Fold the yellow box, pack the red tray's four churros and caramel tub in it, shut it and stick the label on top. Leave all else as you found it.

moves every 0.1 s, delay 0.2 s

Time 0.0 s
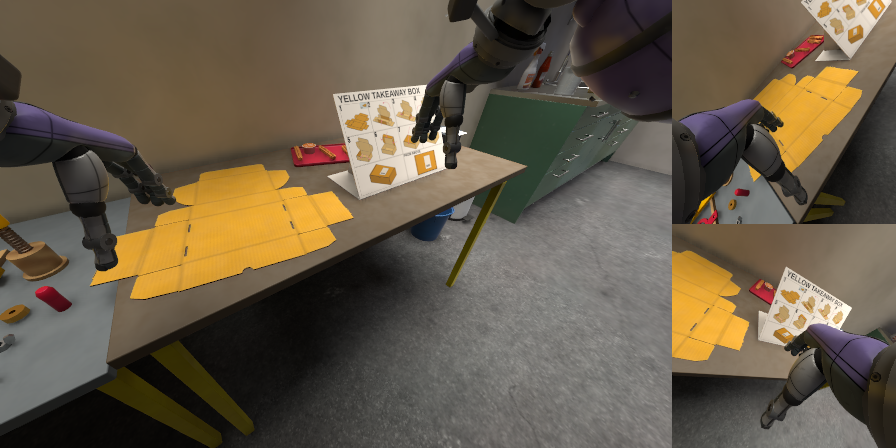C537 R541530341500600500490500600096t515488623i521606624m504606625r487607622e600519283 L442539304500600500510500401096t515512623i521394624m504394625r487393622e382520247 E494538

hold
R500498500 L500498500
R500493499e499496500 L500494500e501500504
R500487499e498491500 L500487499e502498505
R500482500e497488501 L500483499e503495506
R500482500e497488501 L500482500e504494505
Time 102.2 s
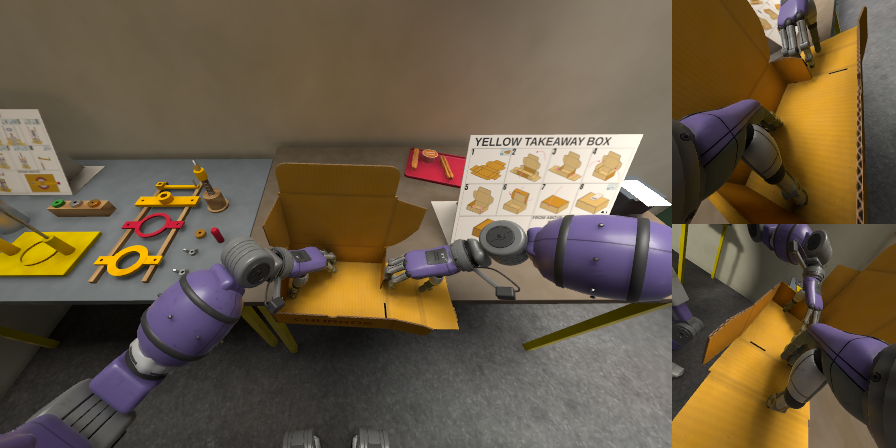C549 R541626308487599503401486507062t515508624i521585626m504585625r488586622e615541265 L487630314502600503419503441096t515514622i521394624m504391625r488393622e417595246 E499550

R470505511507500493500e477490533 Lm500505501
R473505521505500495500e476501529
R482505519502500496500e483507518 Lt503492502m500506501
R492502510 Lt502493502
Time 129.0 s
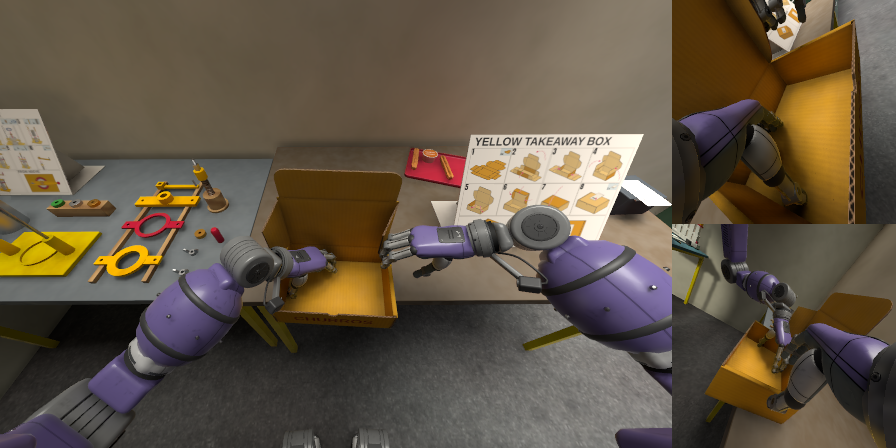C549 R532602308463593506408462513062t515508624i521586626m504585625r488584622e606577243 L487630314502600503419503442096t515513621i521394624m503393625r487393622e417595246 E499550

hold
Rr500503499
Lm500504501
hold
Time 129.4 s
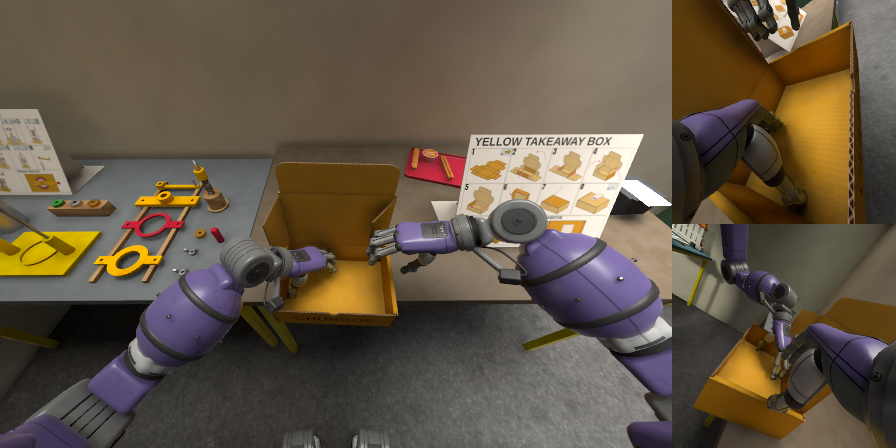C549 R529602310463593506408462512062t515508624i521585625m504586625r487585622e605578245 L487630315502600503419504442096t515513621i521394624m503393626r487393622e417595246 E499550

hold
Lm501504501
hold
hold
Rr499501501
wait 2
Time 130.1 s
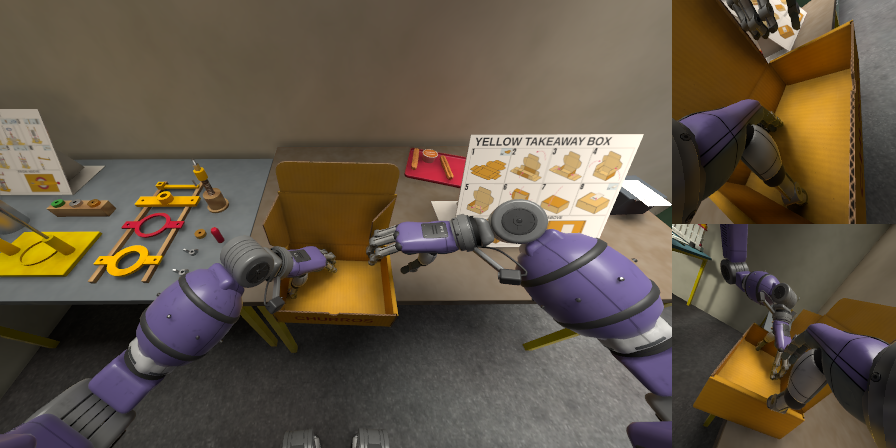C549 R529602310463593506408462512062t515508624i521585625m504586625r487587622e605578245 L487630315502600503419503441096t515513621i521394624m503393625r487393622e417595246 E499550

Lm501505501
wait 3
Rr500499500
hold
Rr500499499
Rr500500499 Lm501505502
hold
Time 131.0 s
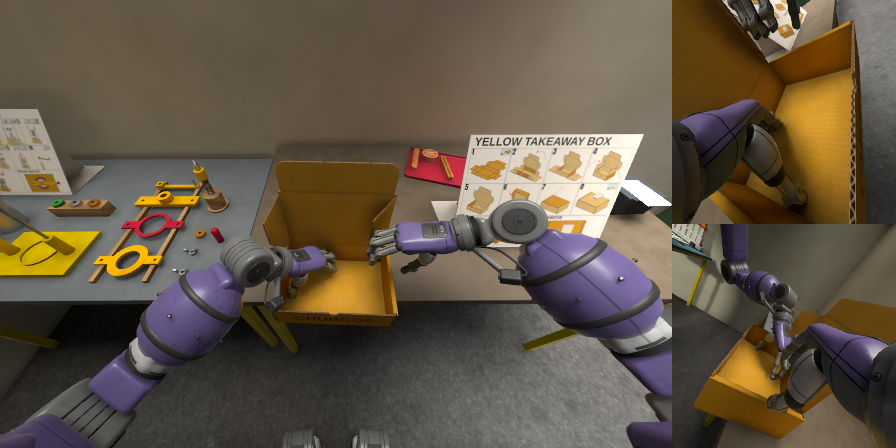C549 R529602310463593506408462512062t515508624i521585625m504586625r487586622e605578244 L487630315502600503419503441096t516513621i521394624m504393625r487393622e417595247 E499550

hold
Rr500501500
hold
hold
hold
Rr500501501 Lm501506501
hold
Rr500501501
Rr500501500 Lm501506502
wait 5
Rr499501500
hold
Rr499501499
hold
hold
hold
hold
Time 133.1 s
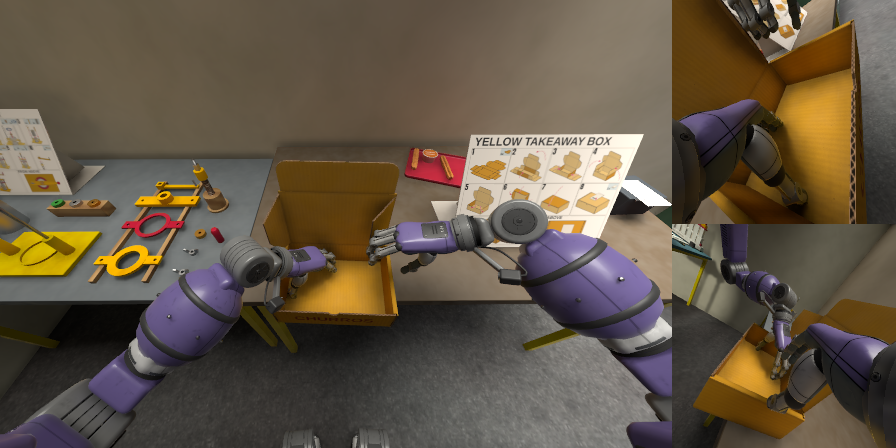C549 R529602310463593506408462512062t515508624i521585625m504586625r487587622e605578244 L487630315502600503419503441096t516513621i521394624m504393625r487393622e417595246 E499550

hold
hold
Rr500502501
hold
hold
Lm501507501
hold
Rr500500499
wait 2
R516501499499502500500r500501500 Lt501485504i500503501m500507501r500504500
R531501497499505499500 Lt500485503i500505501r500506500
R533500501499509497500r500500501 Lt499485503m500506500
R526498505499512495500 Lt500486503i501506501m500507501r500504500
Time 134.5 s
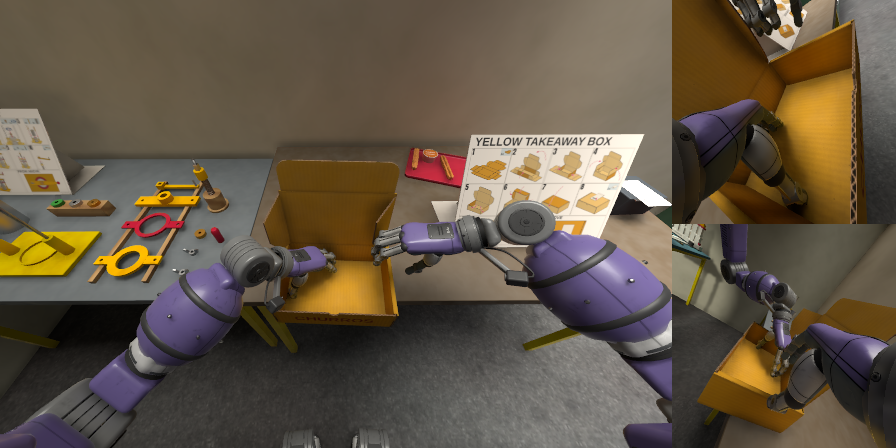C549 R534602309463593506409462515062t515508624i521585625m504586625r488586621e607577243 L487630315502600503419503441096t516513622i520396625m504394625r487395622e418595246 E499550

R521497507498513493500 Li501506501m501507501r500504500
R517498504497512491500 L499510498i500506500m501508501r500504500
R511498491496509490500 L498490498i500505500r500504500
R507499476496505489500 L498467498i500506500r500504500
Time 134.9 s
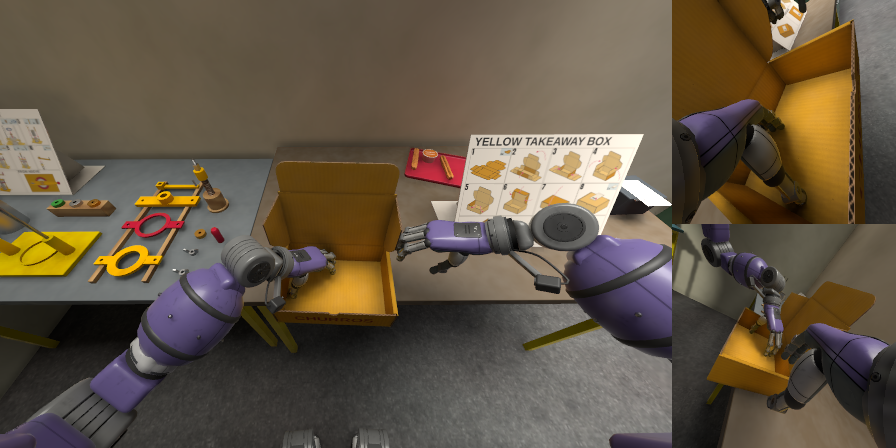C549 R546601310474596510410472533062t515508624i521585625m504586625r488586622e614568236 L487630314501600502419502441096t514513622i521401625m503394624r487402622e418595247 E499550

R503499463496501489500 L500448500t500493501i500506500m500506501r500504500
R502500458496500491500 L499447498500502499500t500496500i500505500m500506500r500504500
R505500468499500498500e511472477 L495464497500506500500t500497500i500505500r500504500
R508499481502501505500e503490469 L492482495500510500500t500497500i500506500m500505500r500505500
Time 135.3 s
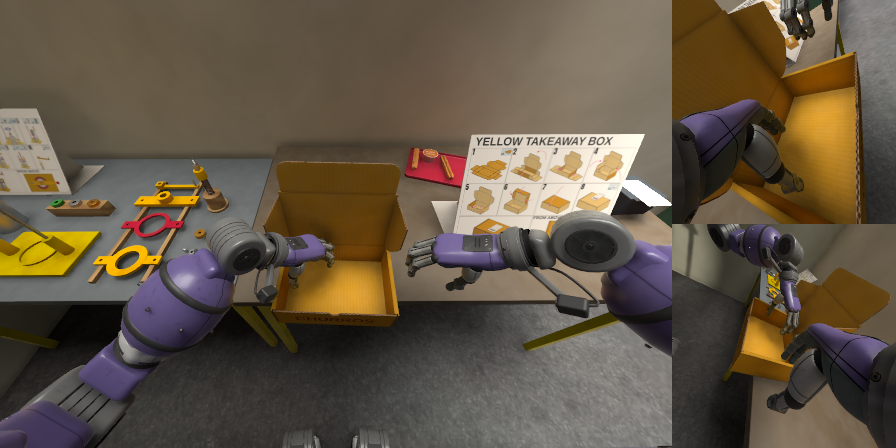C549 R549600296489599505408488539062t515508624i521585625m504586625r488586622e621555229 L487612313502600502419503442076t515498625i521409625m504404625r487407622e416592252 E499550

R512499488503502509500e494510462 L491491493499512500500t500496500m500505500r500505500
R516499486505502511500 L488494491499514501500i500505500m500505500r500505500
R519498483506503512500 L486497490500517501500t500497500i500505500m500505500r500505500
R521498481506504513500 L485499490500519501500t500496500i500505500m500505500r500505500e487492500
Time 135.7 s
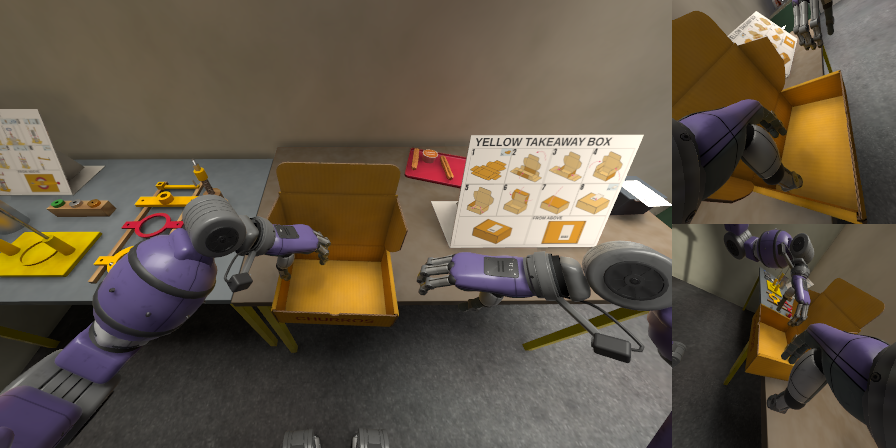C549 R553600289478597510411476540062t515508624i521585625m504586625r488586622e619557212 L483607311502600502410503457066t515494625i521415625m504411625r487413622e410588254 E499550

R520498482506503513500 L485499490499519501500i500505500m500505500r500505500
R519498483506503513500 L486499489499519501500t500496500i500505500m500505500r500505500
R519497483506503514500 L485499489500519501500t500496500i500505500m500505500r500505500
R519498482506503514500 L485500490500518501500t500496500i500505500m500505500r500505500
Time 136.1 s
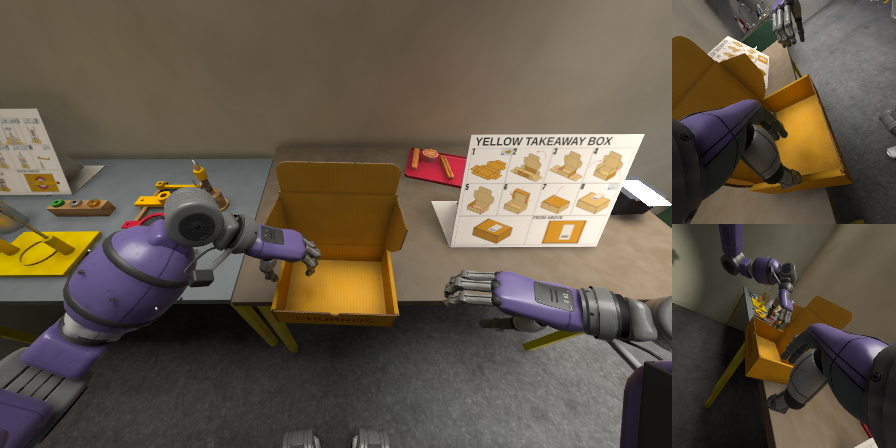C549 R561598282461589522420455541062t515508624i521585625m504586625r488586622e606567191 L476605306501600501401501485056t515490625i521422625m504417625r488419622e405583254 E499550

R518499483506503513500 L486502490499518501500t500496500i500505500m500505500r500505500
R511499490504502508500 L489512492499515501500t500496500i500505500m500505500r500505500
R504500497501500503500 L492524494499510501500t500496500i500505500m500505500r500505500
L496530497499505501500t500495500i500505500m500505500r500505500
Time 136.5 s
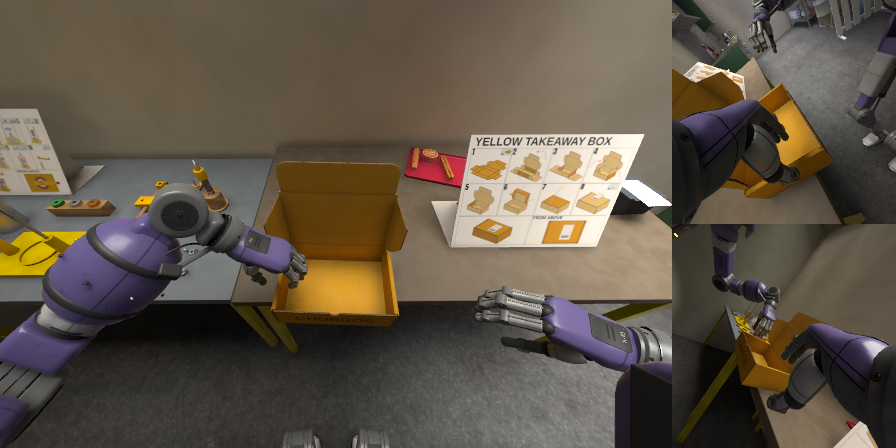C549 R567596275447579531432438539062t515508624i521585625m504586625r488586622e596572183 L470607302500600501401500511045t515486625i521428625m504423625r488425622e401580254 E499550

L499529499t500495500i500505500m500505500r500505500
L500519500t500495500i500505500m500505500r500505500
Lt500495500i500505500m500505500r500505500
Lt500495500i500505500m500505500r500506500
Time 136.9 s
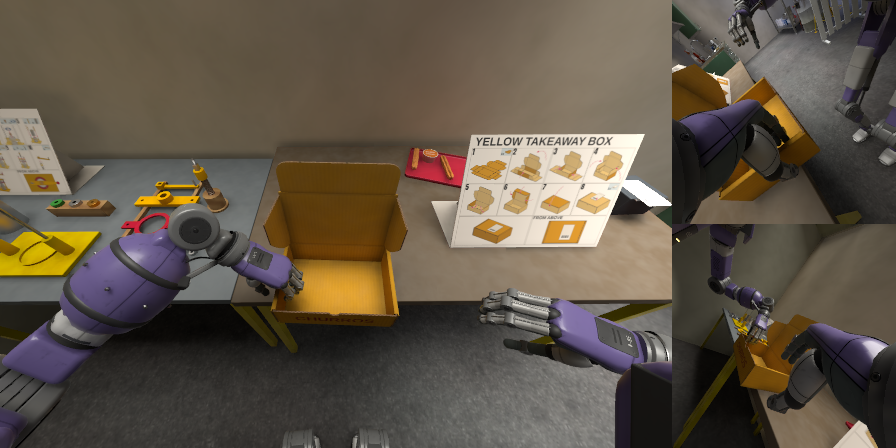C549 R567596275447579531432438539062t515508624i521585625m504586625r488586622e596572183 L469618301500600500401500515034t515480625i521434625m504429625r488431622e402582251 E499550

Lt500494500i500505500m500505500r500506500
Lt500494500i500505500m500505500r500506500
Lt500494500i500505500m500505500r500506500
Lt500494500i500505500m500505500r500506500
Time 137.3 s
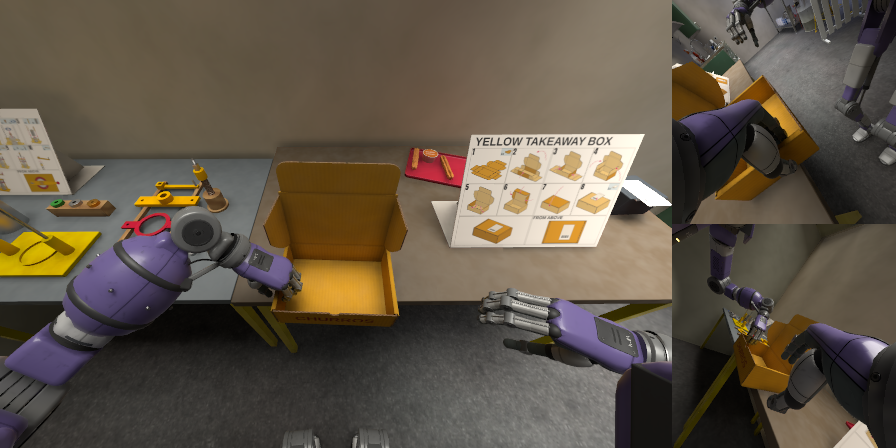C549 R567596275447579531431438539062t515508624i521585625m504586625r488586622e596572183 L469618301500600500401500515021t515474625i521440625m504435625r488438622e402582251 E499550

Lt500494500i500505500m500505500r500506500
Lt500494500i500506500m500505500r500506500
Lt500499500i500503500m500505500r500505500
Li500501499m500505500
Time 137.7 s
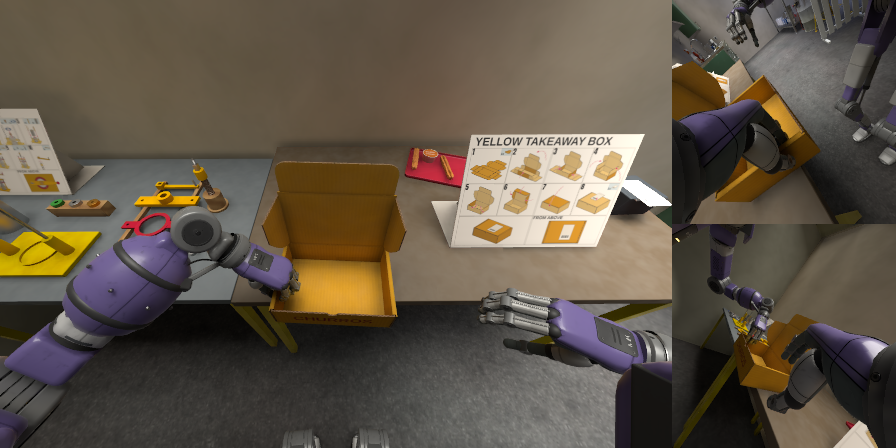C549 R567596275447579531431438539062t515508624i521585625m504586625r488586622e596572183 L469618301500600500401500515010t515468625i521445626m504441625r488446622e402582251 E499550

Li500500499m500505500
Lt500496499i500501499m500503500r500502499
Lt501484495i499510497m500502498r500503499
Lt502472489i499517493m500505496r501504498
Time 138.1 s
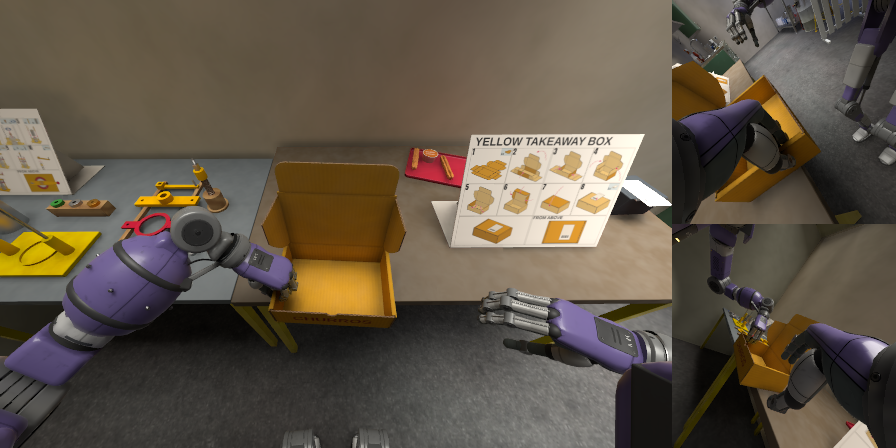C549 R567596275447579531431438539062t515508624i521585625m504586625r488586622e596572183 L469618301500600500401500515008t515469625i521445626m504447626r487448622e402582251 E499550

Lt504463483i498522490m500508495r501505498
Lr501506497
hold
hold
Li497522489
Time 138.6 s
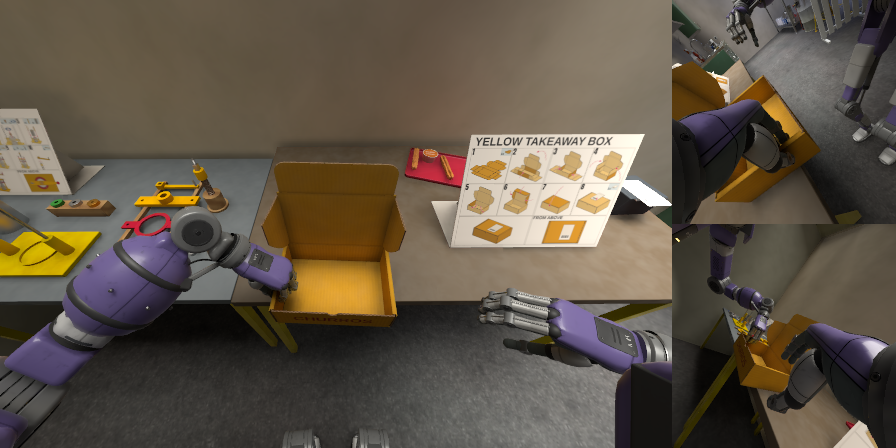C549 R567596275447579531431438539062t515508624i521585625m504586625r488586622e596572183 L469618301500600500401500515004t516466624i522447626m504447624r487449622e402582251 E499550

hold
R499499499 L500499499
hold
hold
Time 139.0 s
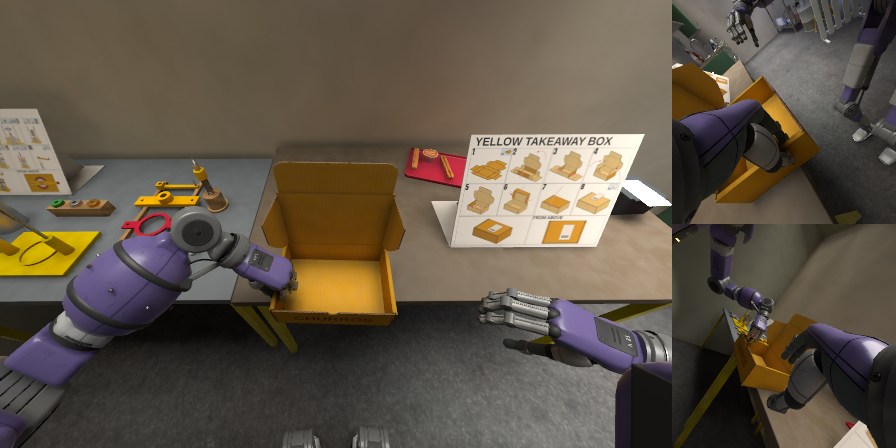C549 R567596275447579531431438539062t515508624i521585625m504586625r488586622e596572183 L469618301500600500401500515004t516465624i521446626m504447624r487450621e402582251 E499550

hold
B502499500
B510497499
B522493498
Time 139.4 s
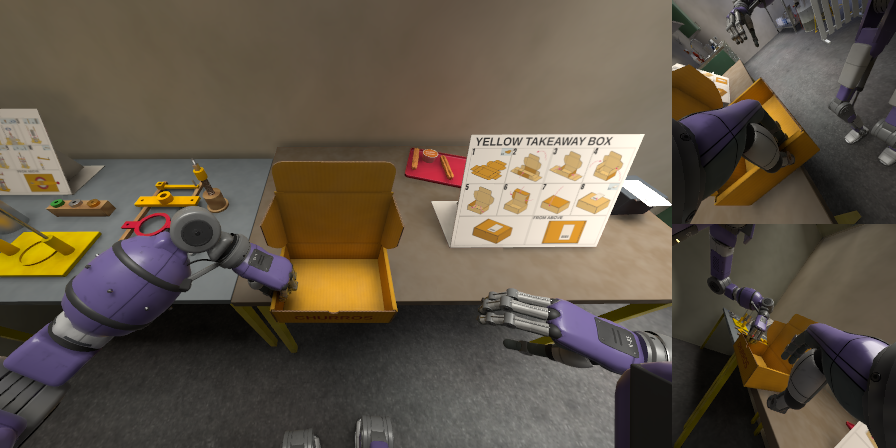C549 R567596275447579531431438539062t515508624i521585625m504586625r488586622e596572183 L469618301500600500401500515003t516465624i521446626m504448624r487450621e402582251 E499550

B534488497
L501501503500500500500t502466483 B545484496
B553481495
R501501501 B557480494
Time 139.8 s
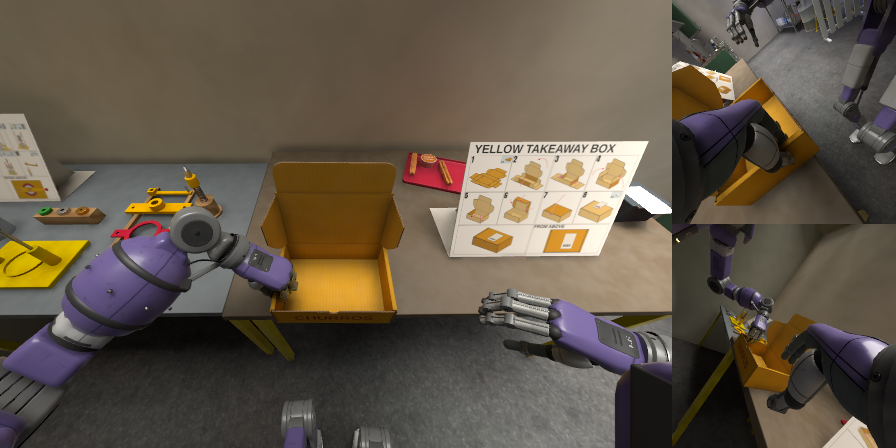C549 R567596275447579531431438539062t515508624i521585625m504586625r488586622e596572183 L469618301500600500401500515003t516465624i521446626m504448624r487450621e402582252 E499550

B560479494
B559479494
B555480495
B549482495
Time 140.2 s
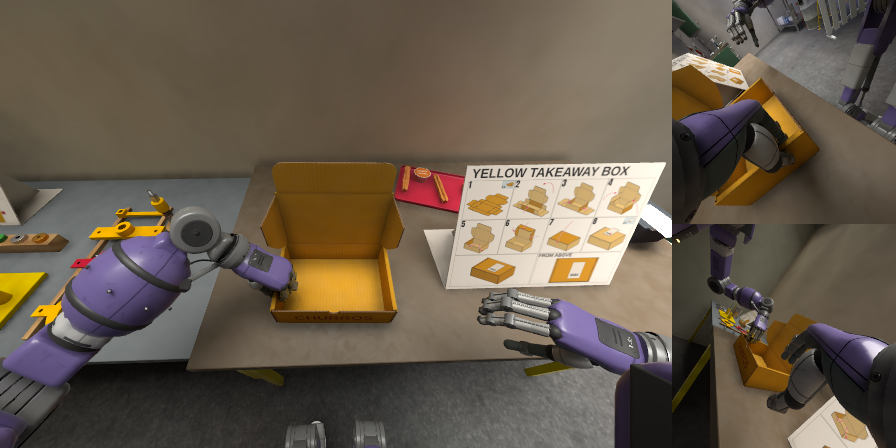C549 R567596275447579530431439539062t515508624i521585625m504586625r488586622e596572182 L469618300500600500401500515003t516465624i521446626m504448624r487450621e402582250 E499550

B542485496
B531489497
B520493498
B508497499
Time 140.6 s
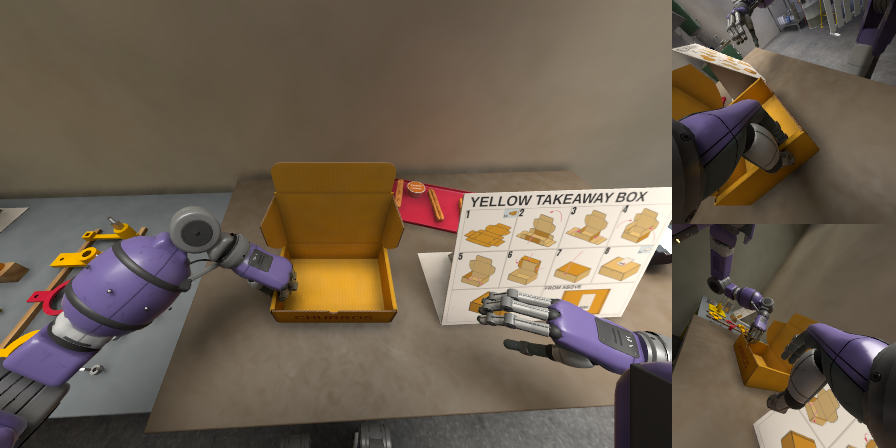C549 R567596275447579530431439539062t515508624i521585625m504586625r488586622e596572182 L469618300500600500401500515003t516465624i521446626m503448624r487450621e401582250 E499550

hold
hold
hold
hold
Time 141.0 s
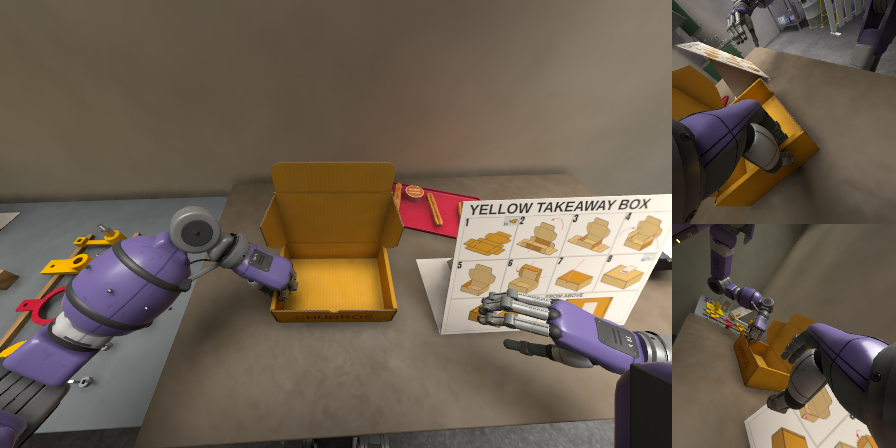C549 R567596275447579531431438539062t515508624i521585625m504586625r488586622e596572183 L469618301500600500401500515003t516465624i521446626m503448624r487450621e402582251 E499550

hold
R500500500 Lt501466484i498524489
hold
hold
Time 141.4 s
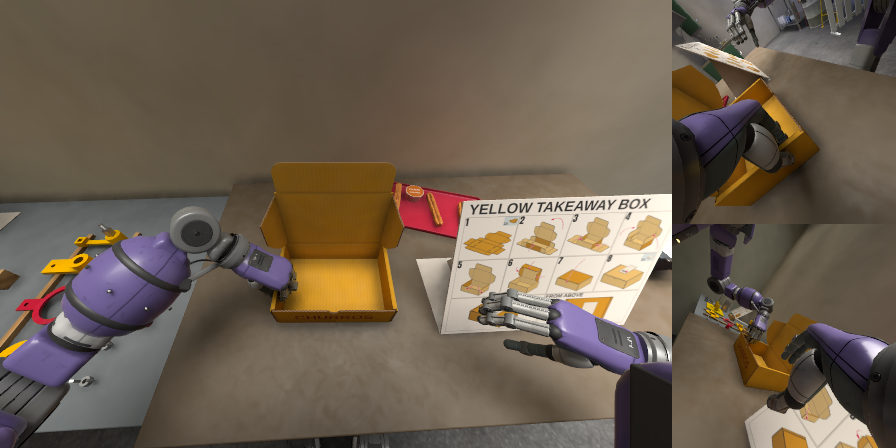C549 R567596275447579531431438539062t515508624i521585625m504586625r488586622e596572183 L469618301500600500401500515003t516465624i521446626m503447624r487450621e402582251 E499550

L494500505
L487500510
L483500514500499500500
L481500516
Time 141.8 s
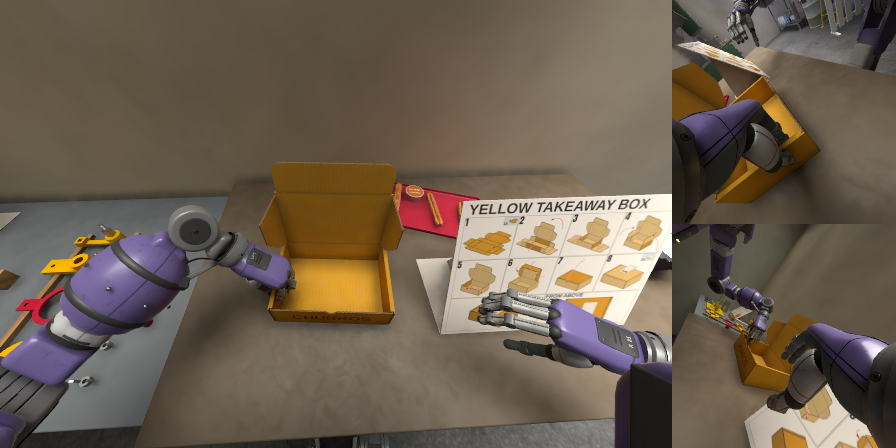C549 R567596275447579531431438539062t515508624i521585625m504586625r488586622e596572183 L466618303500600500401500515004t516466624i522447626m504448624r487450621e401581252 E499550

L479500518500499500500
L477499520
L474499522501498500500
L473500522
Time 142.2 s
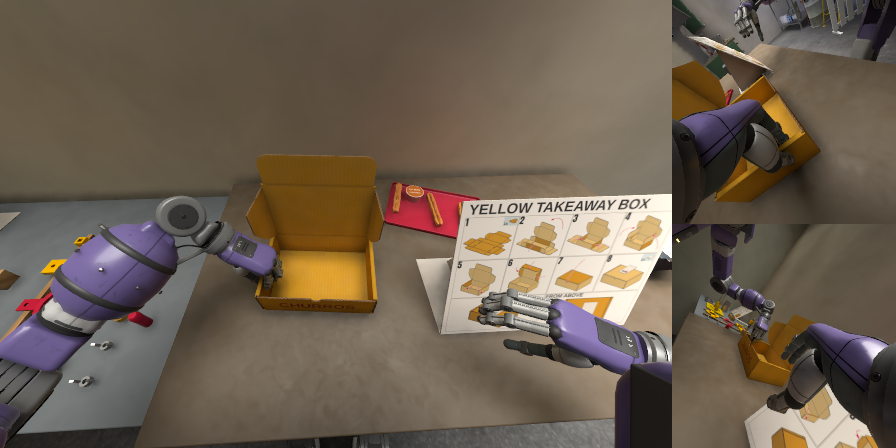C549 R567596275447579531431438539062t515508624i521585625m504586625r488586622e596572183 L458618311500600500401500514004t515466624i522447626m504448624r487449622e400579254 E499550

L473500523500499501500
L473500523500499501500i497523488m501506497
L473500523
L472500523501498500500
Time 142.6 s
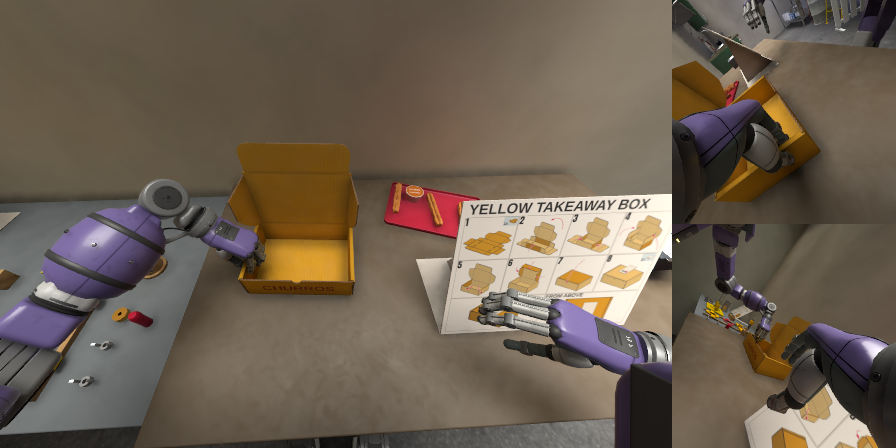C549 R567596275447579531431438539062t515508624i521585625m504586625r488586622e596572183 L446618321500600500401500512004t515466624i522447626m504447624r487449622e400576259 E499550

L473500523
L474500522500498501500
L475499521
L476499520
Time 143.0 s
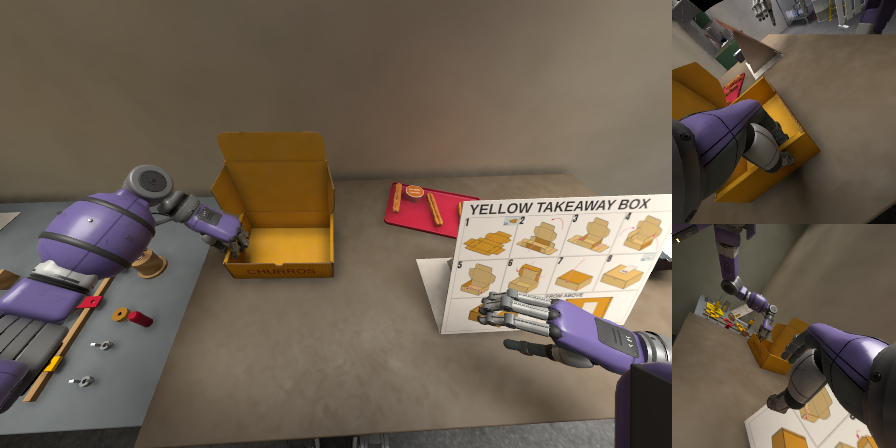C549 R567596275447579531431438539062t515508624i521585625m504586625r488586622e596572183 L435618330500600500400500510004t515466624i521447626m504447624r487449622e401574263 E499550

L478500519501499500500
L480500518
L483500515500499501500
L486500511500499501500
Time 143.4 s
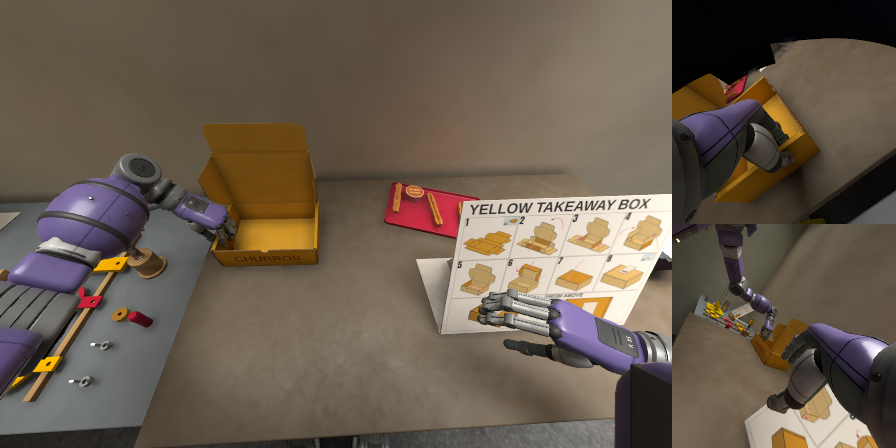C549 R567596275447579531431439539062t515508624i521585625m504586625r488586622e596572183 L425618338501600500400501508004t515466624i521447626m504447624r487449622e403569271 E499550

L492500507
hold
hold
hold
